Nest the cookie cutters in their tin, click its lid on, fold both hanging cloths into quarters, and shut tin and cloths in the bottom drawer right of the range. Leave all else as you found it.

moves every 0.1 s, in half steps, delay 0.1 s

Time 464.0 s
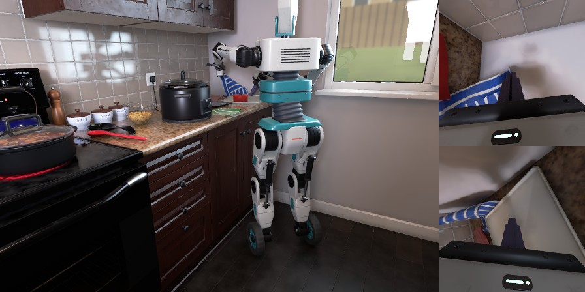C518 R559572792465572560536570438000e651545731 L502532846508535593503406534002e500489710

R500512502
hold
R500502500
hold
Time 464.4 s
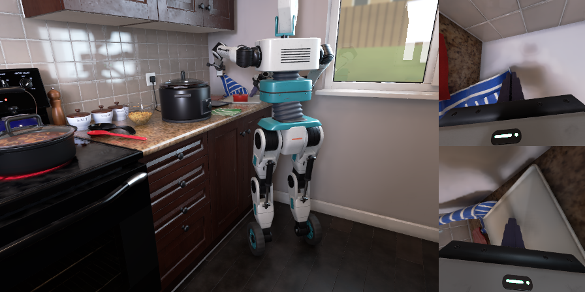C518 R559574792465572560536570438000e651546731 L502532846508535593503406534002e500489710

hold
R500502500
R500504500
R500508500
R500510500
R500512500
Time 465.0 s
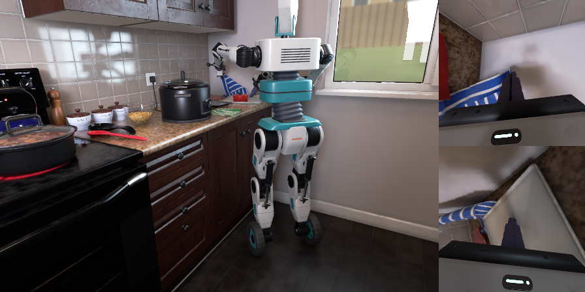C518 R558575792465572560536570438000e651546730 L502532846508535593503406534002e500489710

hold
hold
hold
R500514500 L498498502
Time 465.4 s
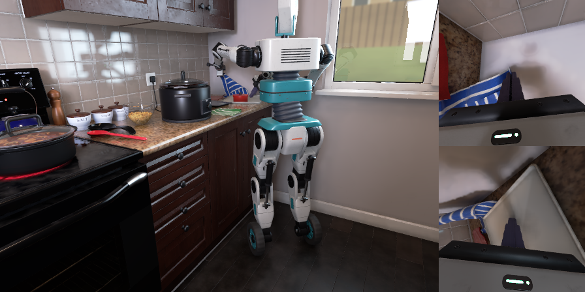C518 R558575792465571561536570439000e651547730 L503532846508534593503406534002e500489710

L498494502
L498492504502500500500
L500492504
R500512500 L498490504502498498500
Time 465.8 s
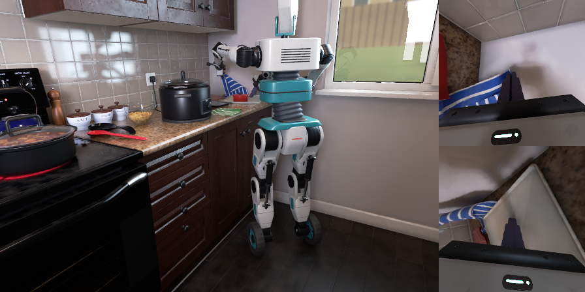C518 R558575792465571561536571439000e651547730 L503531846509534594503406534002e500489710

L498488504
L498488502502498500500
L498486504
L496486504504498500500
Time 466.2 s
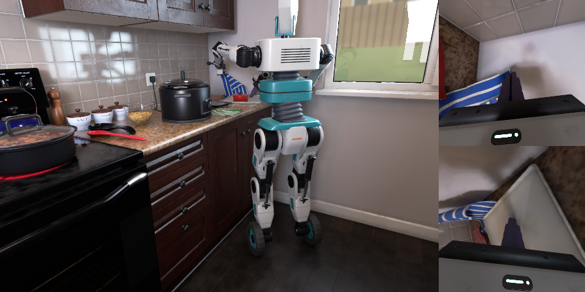C518 R558575792465571561536570439000e651547730 L503528846508533594503406533002e501487710

L496486504
R502514498 L494484504
L494482504
L494482504504498500500
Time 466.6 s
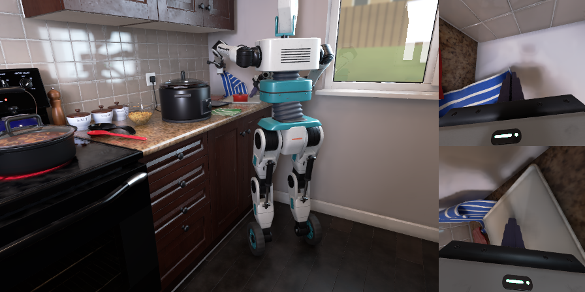C518 R558575792464571561535571439000e652547730 L503526846508533594503405533002e500486710

L494482506
L492480506
L494480504506496498500
L494478504
